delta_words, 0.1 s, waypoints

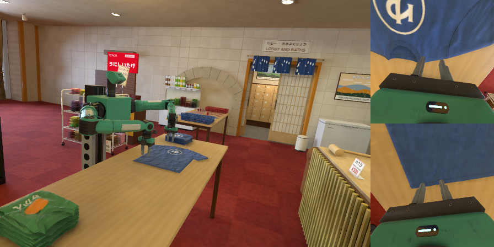R -230 526 1372, 1 100 4, 93 1 -36, 38. L -83 522 1762, 1 100 1, -93 0 36, 38. Base. Camera 593, 2 20 98, 100 -10 0

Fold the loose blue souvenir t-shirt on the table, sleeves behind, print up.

R left 3 down 12 near 3 tipnear 1 L right 2 down 12 away 6 B500501500
